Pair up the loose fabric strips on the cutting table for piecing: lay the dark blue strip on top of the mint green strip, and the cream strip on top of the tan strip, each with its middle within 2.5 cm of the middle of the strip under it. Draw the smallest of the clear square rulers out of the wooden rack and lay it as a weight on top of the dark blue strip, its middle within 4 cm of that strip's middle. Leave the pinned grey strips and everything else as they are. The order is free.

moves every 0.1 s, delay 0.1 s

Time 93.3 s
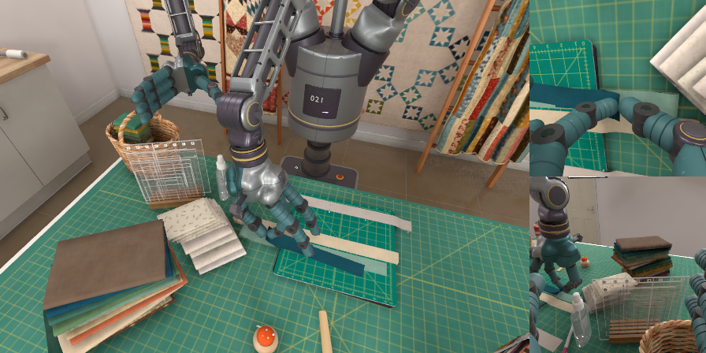C544 R434612443509506401400501491201t500381732i537616735m500616735r463616735e420498555 L497668370516597484408521534000t500516730i537375732m500489732r463375732e529523468

Lt500499499i500490495m500502499r500490495
Lt500506501i500475486m500493502r500478488
L501498501t500511502i500471482m500487503r500471482
Li500475482m500487503r500472481
Lt500507501i500482486r500480485
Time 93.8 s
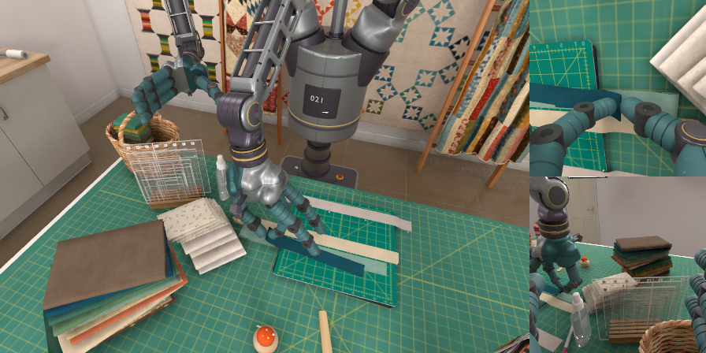C544 R434612443509506401400501491201t500381732i537616735m500616735r463616735e420498555 L497668370516597484408521534014t500523731i537350718m500480734r463351718e529523468

Lm500497500
hold
hold
hold
R501498500502500501500t500502500i500498500m500498500r500498500 L502496501t500503500m500497500
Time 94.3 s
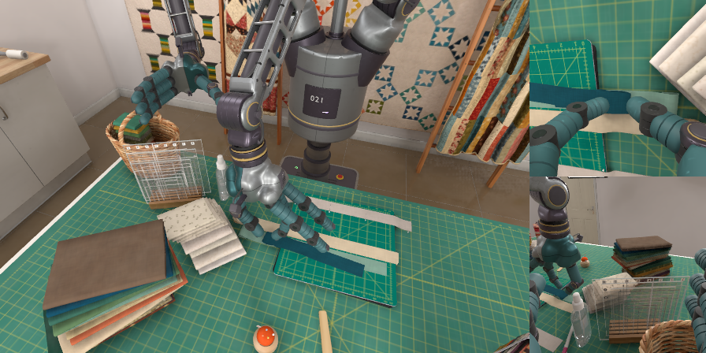C544 R434612442509506401400502491201t500381732i537616735m500616735r463616735e420498555 L497668370516597484408521534023t500527732i537336706m500476734r463336707e529523468

R500497498504499501500t500508500i500492500m500492500r500492500 L502492501t500508500m500491500
R500495494508498502500t500511500i500488500m500488500r500488500 L502486501t500514500m500486500
R499493491513498503500t500510500i500489500m500489500r500489500 L504480501t500515500m500485500
R498492489516498504500t500508499i500489499m500489499r500489499 L507473500499499501500
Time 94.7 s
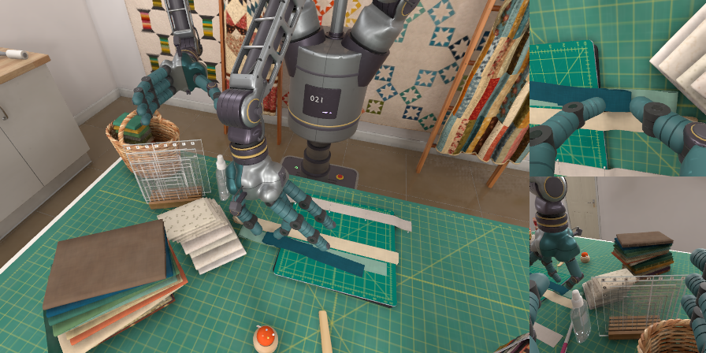C544 R434612440511515402401501489187t500390732i537606735m500606735r463606735e426489556 L497665371516597484408521534043t500537732i537336706m500465734r463336707e530520469

R497491488518498505500t500507499i500489499m500489499r500489499 L511467500498499502500t500506500
R497491488519498506500t500506500i500489500m500489500r500489500 L515462500497498503500
R497491487519498506500t500507500i500488500m500488500r500488500 L519459500496498503500
R497491487519498505500t500508500i500487500m500487500r500487500 L523459500496498503500
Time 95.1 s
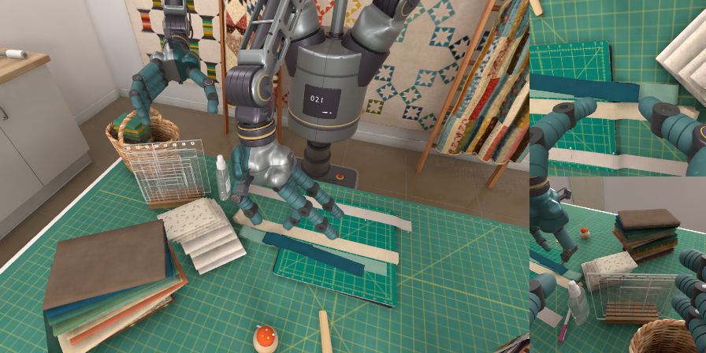C544 R433611436514537408401499485167t500398732i537593734m500593734r463593734e438476557 L501653370513597481407519532058t500545732i537336706m500458734r463336707e534509472

R497491487519498505500t500509500i500488500m500488500r500488500 L525462500496497503500
R497491488517498506500t500509499i500488500m500488500r500488500 L527471500496497502500
R497492489514498505500t500510499i500495500m500495500r500495500 L528479501497498501500
R497493489513499505500t500510500i500495500m500495500r500495500 L530483501497498501500
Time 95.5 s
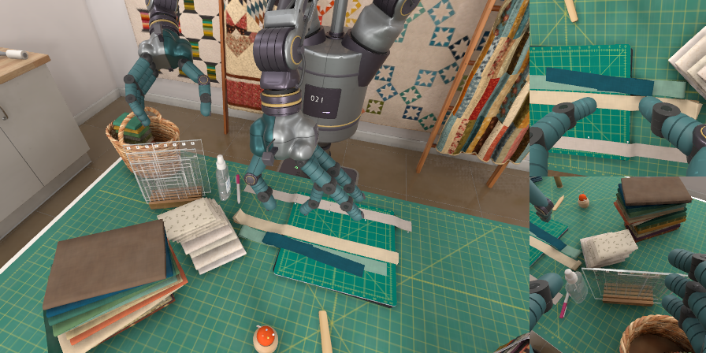C544 R431609430515563424402497479139t500409732i537577734m500577734r463577734e450466558 L512637370508596474405515528059t500545732i537336706m500458734r463336707e544490479

R498494489512499504500t500511500i500498500m500498500r500498500 L531485501497498502500
R500493489511499504500t500503500i500499500m500499500r500499500 L533488502498498502500
R500494490512498504500t500506500i500496500m500496500r500496500e512497478 L535489502498498501500
R500495490512498504500i500499500m500499500r500499500e512499475 L536489502497498502500
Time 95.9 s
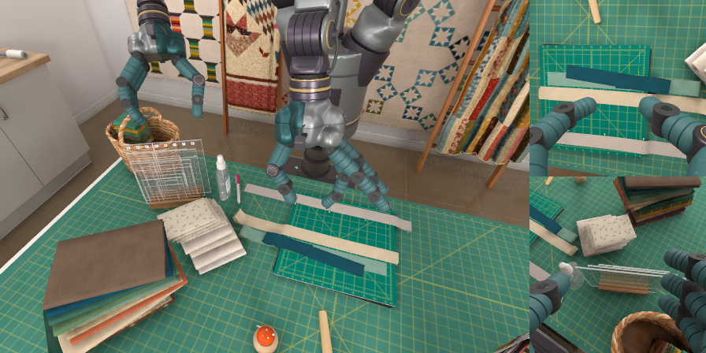C544 R430608426514575435403497476128t500418732i537575734m500575734r463575734e455464553 L524632370505595470404513525059t500545732i537336706m500458734r463336707e550482481

R500496490513499504500i500498500m500498500r500498500e512501472 L536489502497498502500
R501496489514498504500t500510500i500496500m500496500r500496500e512503468 L540488502497497502500
R500496487516498505500t500503500i500501500m500501500r500501500e515506460 L545486501496497502500
R500496486518497505500 L550486501496497503500
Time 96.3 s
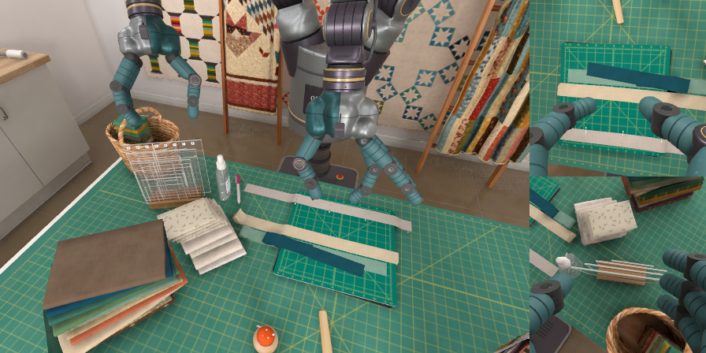C544 R429607422512586451404497472121t500423732i537572734m500572734r463572734e460464543 L540627370502594465403511522059t500545732i537336706m500458734r463336707e561474483

R500496485519497505500 L552486502496497503500
R500498485519497506500 L553485502495497503500
R500503485517498506500 L552485503496497503500
R500508484515498505500 L552485502496497503500
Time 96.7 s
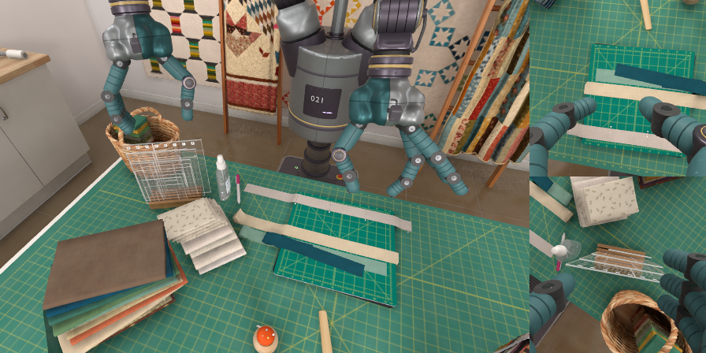C544 R427606416508597476405500467120t500424732i537573734m500573734r463573734e467468524 L561621370498590457402507518059t500545732i537336706m500458734r463336707e577464486

R499514484513498504500 L551485501496497503500
R498520483511498503500 L549486502496497503500
R498524483508498503500 L544487502496497503500
R498526483507498503500 L535489502497497502500
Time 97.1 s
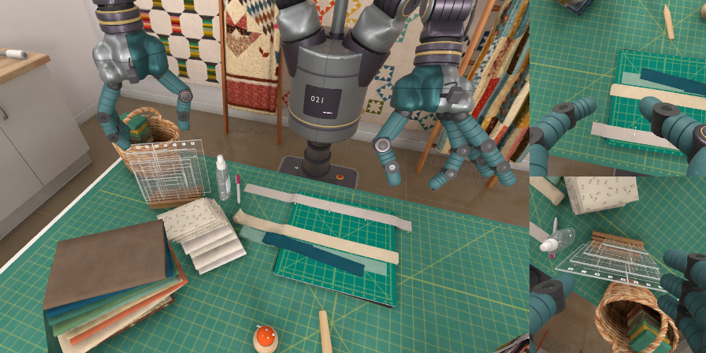C544 R425612407503600498406502465120t500424732i537573734m500573734r463573734e472484499 L585615370495586450401502514059t500545732i537336706m500458734r463336707e603457490

R498527483507498502500 L524492502498498501500
R497527483507499502500 L514496501
R497524485506499502500 L505498500500499500500
R498519488504499502500
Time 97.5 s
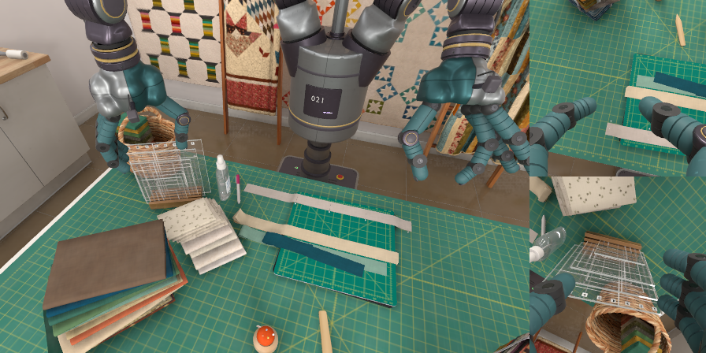C544 R423622400500600508407503463120t500424732i537573734m500573734r463573734e472498487 L594612370493585447401500512059t500545732i537336706m500457734r463336707e610456492

R499513493502499501500
R500507498501499501500
hold
R501499502
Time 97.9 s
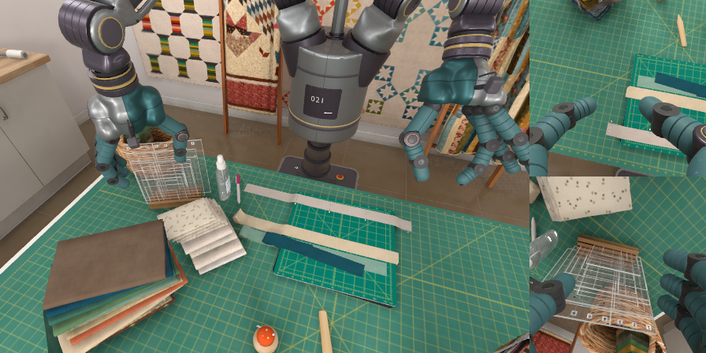C544 R422628396498599514408504462120t500424732i537573734m500573734r463573734e473509479 L594612370494585447401500511059t500545732i537336706m500457734r463336707e609456492

L501498501
hold
hold
hold
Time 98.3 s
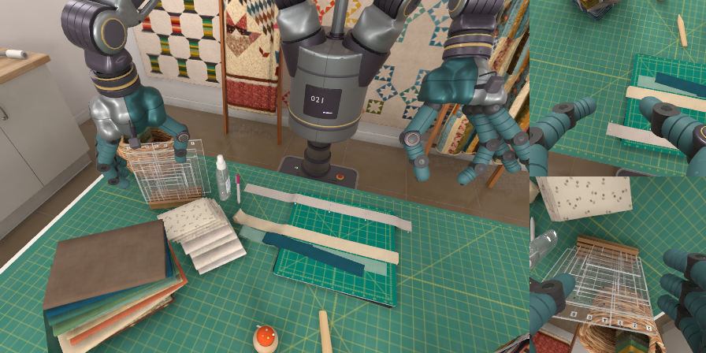C544 R422628396498599514408503462120t500424732i537573734m500573734r463573734e473508480 L595612370494585447401500511059t500545732i537336706m500457734r463336707e609456492

R500497502 L499498502
R500496503
L499498502
hold
hold
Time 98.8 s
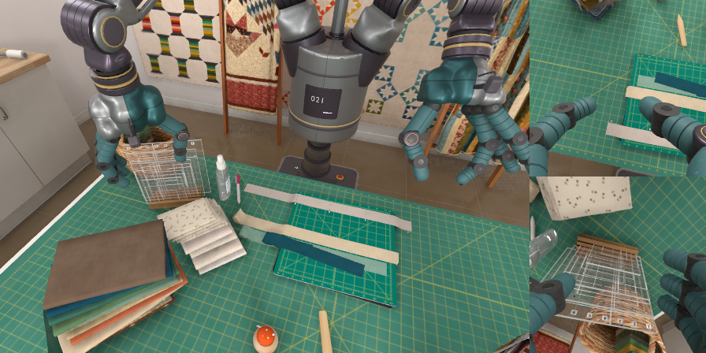C544 R422628396498599514408503462120t500424732i537573734m500573734r463573734e473508480 L594612370494585447401500511059t500545732i537336706m500457734r463336707e608456492

R501500501i500499500m500499500r500499500
R501503502t500502500
R501507502t500505500i500497500m500497500r500497500
R502514502t500501500i500499500m500499500r500499500
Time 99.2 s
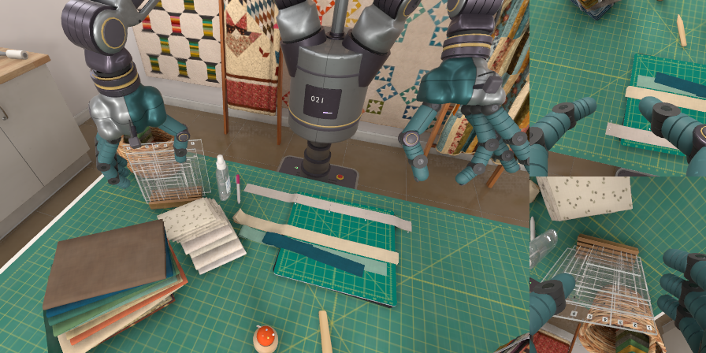C544 R422629396498599514408504462119t500425732i537573734m500573734r463573734e473508480 L594612370494585447401500511059t500545732i537336706m500457734r463336707e608456492

R504521503501500500500
R504525504
R504526503501499500500
R503523503
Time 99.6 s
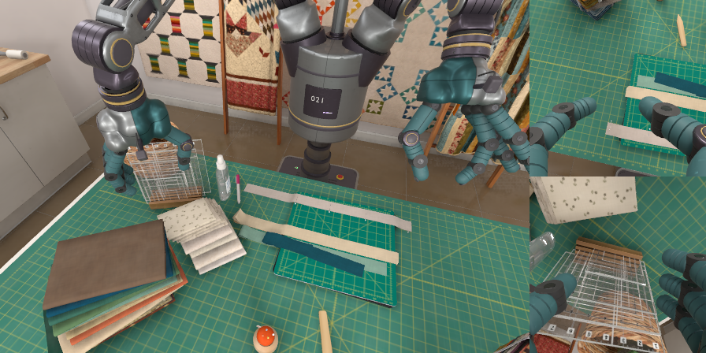C544 R423639397498599515408504462117t500426732i537572734m500572734r463572734e473513477 L594612370494585447401500511059t500545732i537336706m500457734r463336707e609456492

R503520503
R502516504
R501513503
R500510503500500500500
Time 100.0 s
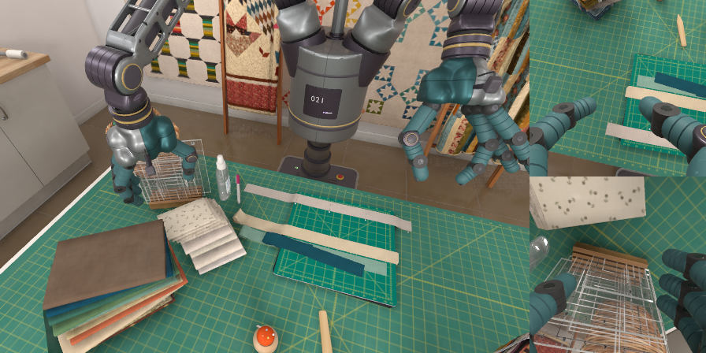C544 R424648398498599516408505461117t500426732i537572734m500572734r463572734e472516476 L594612370494585447401500511059t500545732i537336706m500457734r463336707e609456492

R500509503
R500506503501500501500
R500502503
hold
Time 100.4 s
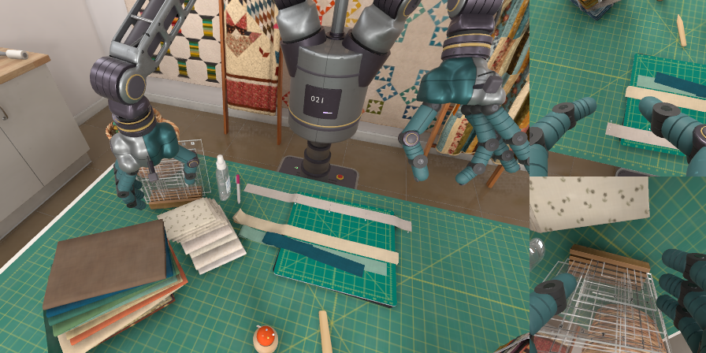C544 R424652399498598517408505461117t500426732i537572734m500572734r463572734e472519475 L594612370494585447401500511059t500545732i537336706m500457734r463336707e609456492

hold
hold
hold
R500498502t500502500i500497500m500497500r500497500
R499498502500499500500i500498500m500498500r500498500
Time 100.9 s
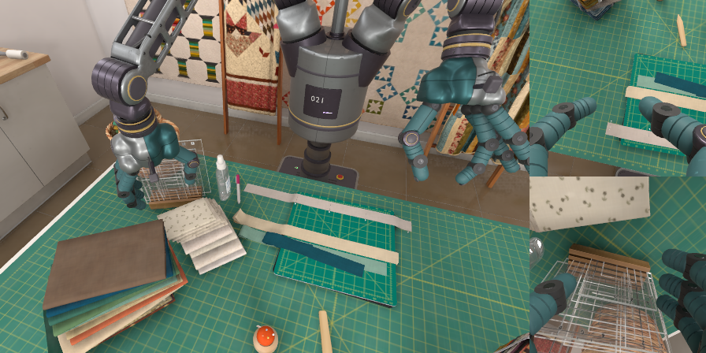C544 R424652399498598517408504462117t500426732i537571734m500571734r463571734e473518475 L594612370494585447401500511059t500545732i537336706m500457734r463336707e609456492

R499498503i500498500m500498500r500498500
Rt500505500i500495500m500495500r500495500
Rt500501500i500499500m500499500r500499500
Rt500506500i500497500m500497500r500497500
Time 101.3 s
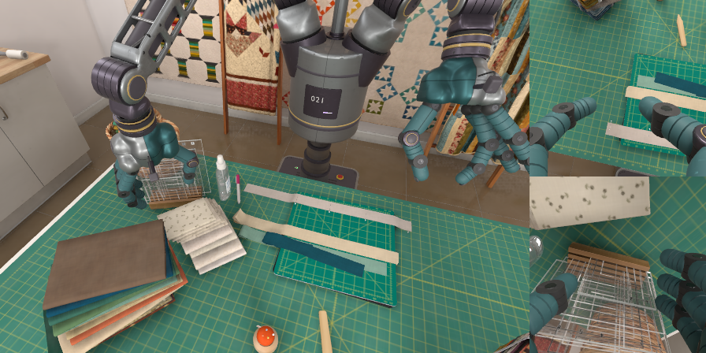C544 R424652399497598517408505461110t500429732i537568734m500568734r463568734e472518475 L594612370494585447401500511059t500545732i537336706m500457734r463336707e609456492

Rt500509500i500496500m500496500r500495500
R500498502t500511499i500494500m500494500r500494500
R500498503t500510499i500494500m500494500r500493500
Rt500510499i500494500m500494500r500490500
Rt500510500i500495500m500495500r500488500
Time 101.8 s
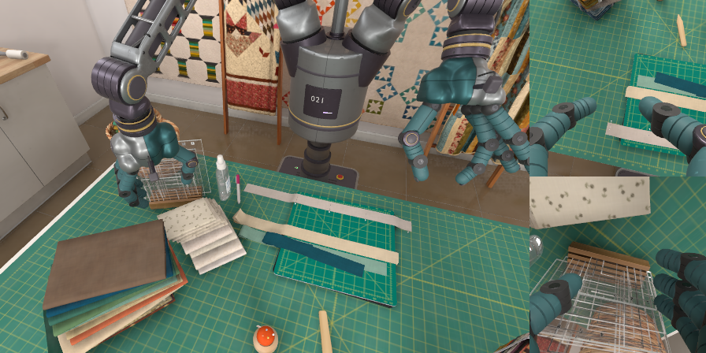C544 R424652400497598517408505461099t500435732i537563734m500563734r463568735e472518475 L594612370494585447401500511059t500545732i537336706m500457734r463336707e609456492

Rt500510499i500495499m500496499r500487499
Rt500511499i500496500m500496500r500486499
hold
hold
hold
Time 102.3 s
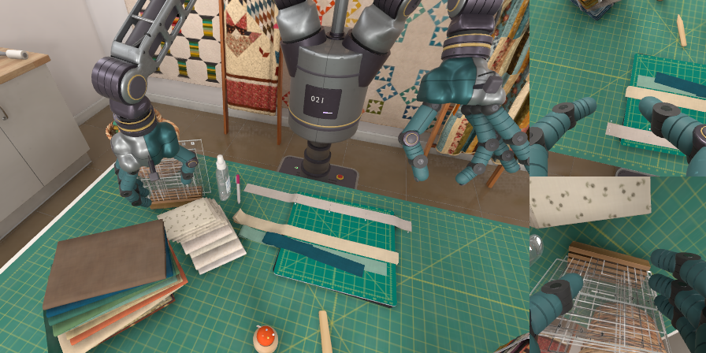C544 R424652400497598517408505461091t500436732i537556734m500556734r463568735e472518475 L594612370494585447401500511059t500545732i537336706m500457734r463336707e609456492

R501497501t500509499i500501500r500488499
R500496501m500501500
R500493501t500508499
R500491501
R501487501r500487499
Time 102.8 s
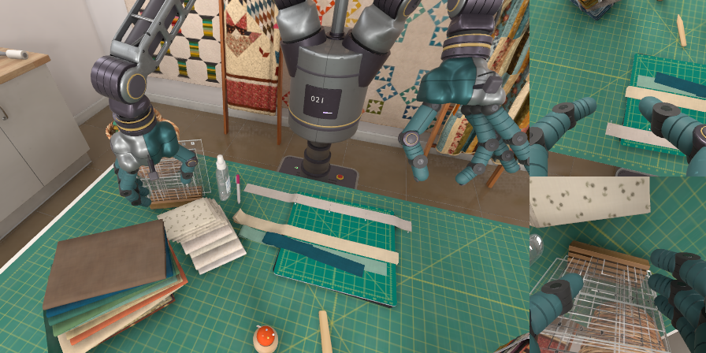C544 R423651400497598517408505461091t500436732i537556734m500556734r463568735e472517475 L594612370494585447401500511059t500545732i537336706m500457734r463336707e609456492

R501485501
R501481501
R501478500
R501473500
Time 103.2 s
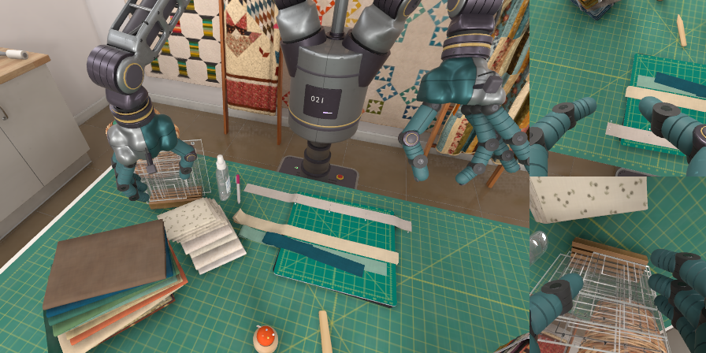C544 R424644400497599517408504461092t500436732i537556734m500556734r463568735e473513477 L594612370494585447401500511059t500545732i537336706m500457734r463336707e609456492

R501471500
R502467500499501499500
R504464501497501499500
R508461502494501499500
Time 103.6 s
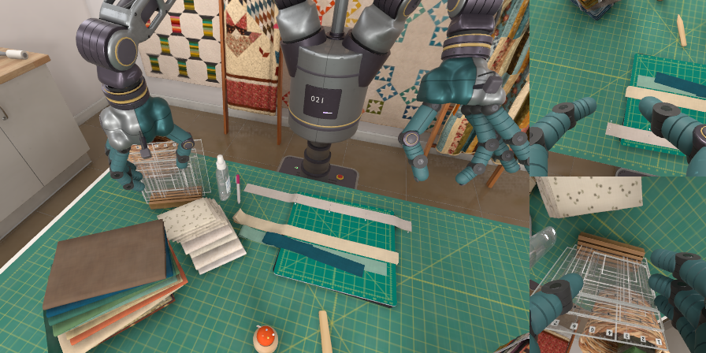C544 R424632399498599515408504461092t500436732i537556734m500556734r463568735e474505481 L594612370494585447401500511059t500545732i537336706m500457734r463336707e609456492

R513460501492501499500
R521467500490501499500
R529477497489501499500
R537489493488501499500
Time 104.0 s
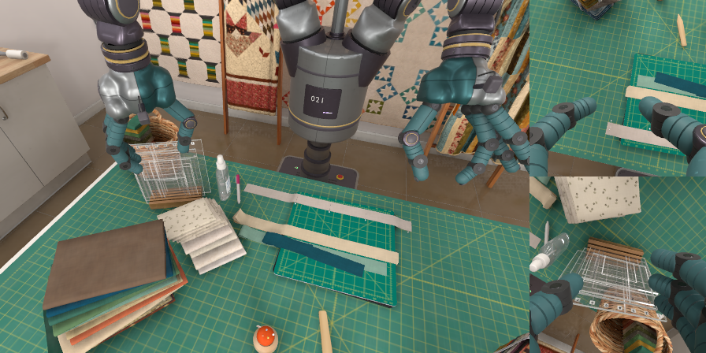C544 R430619398499600503408500462092t500436732i537556734m500556734r463568735e476491490 L594612370494585447401500511059t500545732i537336706m500457734r463336707e608456492

R543497489487501499500
R547502487487501499500
R548503487486501498500
R549504488486501498500
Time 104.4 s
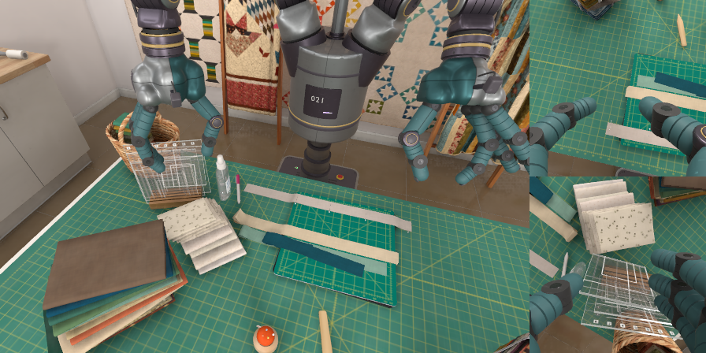C544 R448617393499599484407493464092t500436732i537556734m500556734r463568735e482478500 L594612370494585448401500511059t500545732i537336706m500457734r463336707e608456491

R549505488485501498500
R549505487485501498500
R548507488486501498500
R545511489487501498500
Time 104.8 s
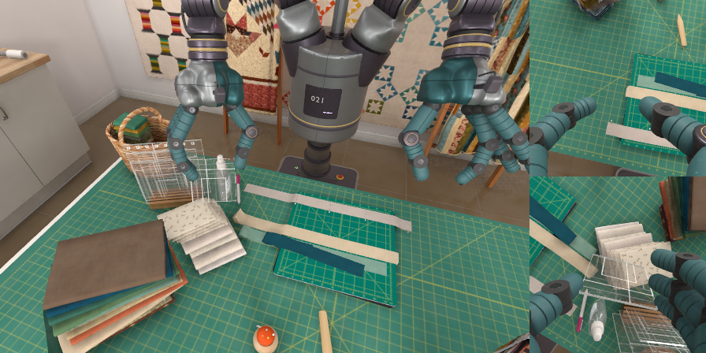C544 R469620386500593463406487468092t500436732i537556734m500556734r463568735e488471505 L594612370494585448401500511059t500545732i537336706m500457734r463336707e608456491

R542516490488501498500
R539521492488501498500
R537524493489500498500
R536527494489500498500
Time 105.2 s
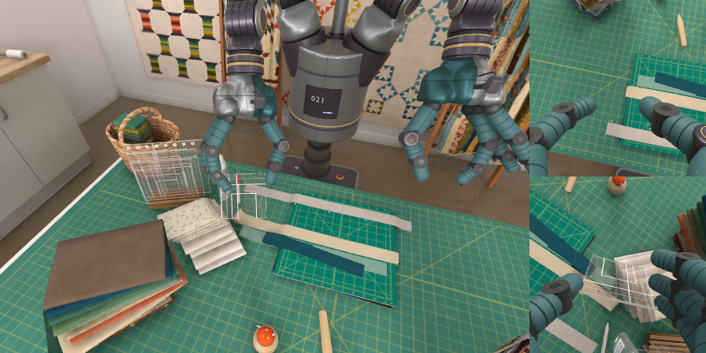C544 R488627380500584446405483473092t500436732i537556734m500556734r463568735e493471503 L594612370494585447401500511059t500545732i537336706m500457734r463336707e608456491

R535527493489501499500
R536528493489501499500
R536527493489500498500
R536528494490500498500
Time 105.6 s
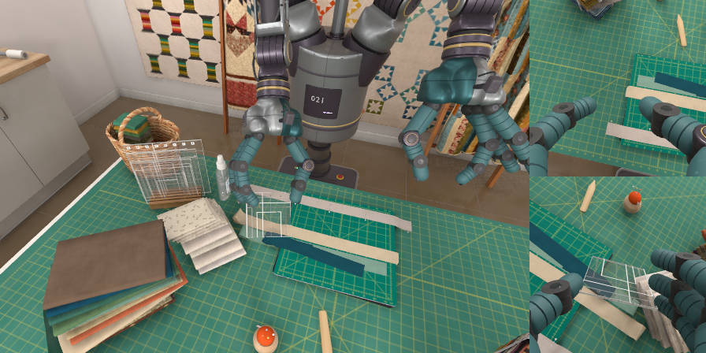C544 R505640376499573432405479478092t500436732i537556734m500556734r463568735e498482490 L594612370494585447401500511059t500545732i537336706m500457734r463336707e608456492

R534527494490500498500
R532525494490500499500
R527521495491500499500e513533473
R520515497494500499500e510526480
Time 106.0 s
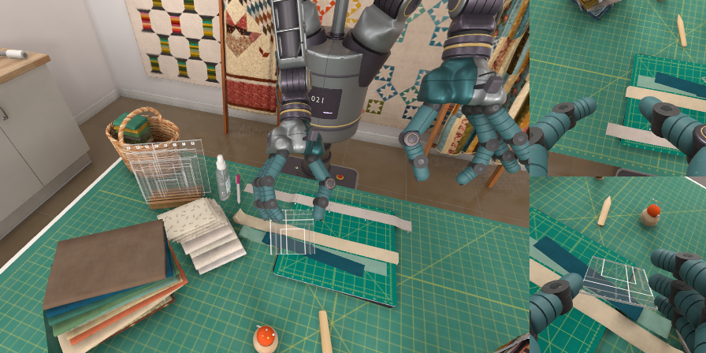C544 R519651372499563422404478483092t500436732i537556734m500556734r463568735e504495478 L594612370494585447401500511059t500545732i537336706m500457734r463336707e608456492

R511509498496500499500e505518487
R504503500
hold
hold
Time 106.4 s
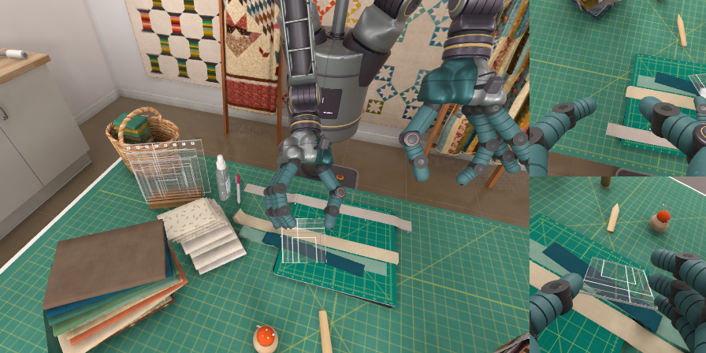C544 R524655371499559419404477485092t500436732i537556734m500556734r463568735e506499475 L594612370494585447401500511059t500545732i537336706m500457734r463336707e608456492

hold
R500499501
hold
R500499501
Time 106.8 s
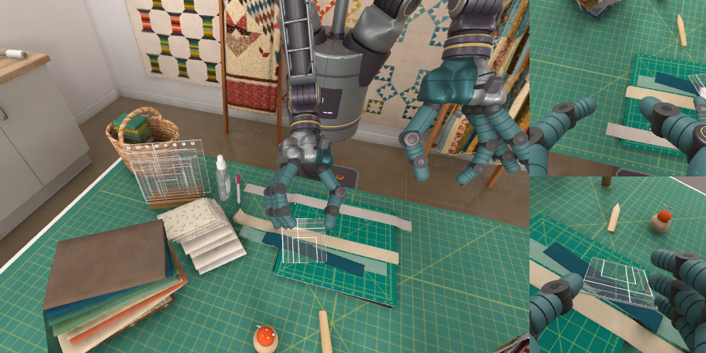C544 R524655371500559419404478484092t500436732i537556734m500556734r463568735e506499475 L594612370494585447401500511059t500545732i537336706m500457734r463336707e608456491

L499498502
R499499501
R499498501
hold
hold
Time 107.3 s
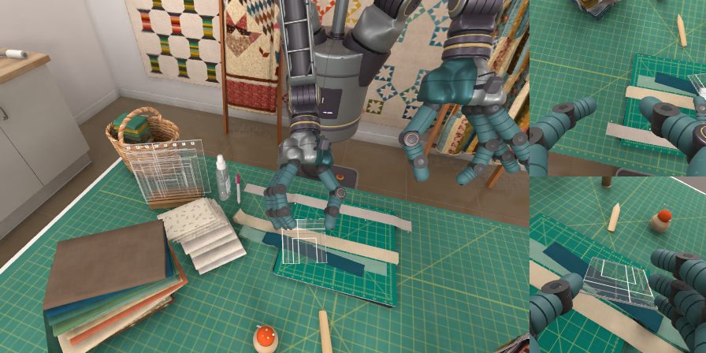C544 R524655371500559419404478484092t500436732i537556734m500556734r463568735e506499475 L594612370494585447401500511059t500545732i537336706m500457734r463336707e608456491

R500501503497500500500
R499505504494500500500
R499512507490499500500
R499516509487499499500
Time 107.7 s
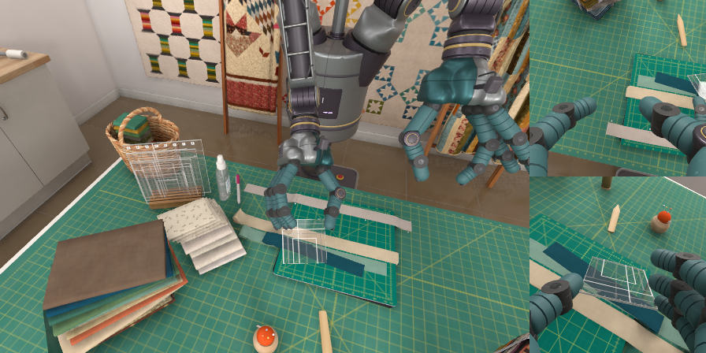C544 R524657371500554416404476485092t500436732i537556734m500556734r463568735e505505472 L594612370494585447401500511059t500545732i537336706m500457734r463336707e608456491

R499518510486499499500
R499517509486500499500
R500514507489500499500
R500510506494500500500
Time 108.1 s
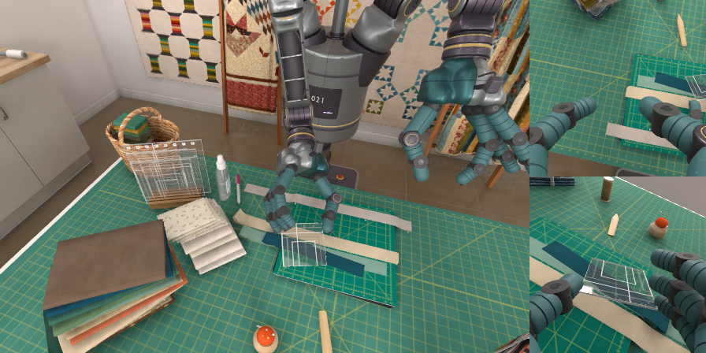C544 R524663374500540408404475488092t500436732i537556734m500556734r463568735e503519465 L594612370494585447401500511059t500545732i537336706m500457734r463336707e608456491

R499507503497500500500
R499505502
R499503501e503508497
R499501501
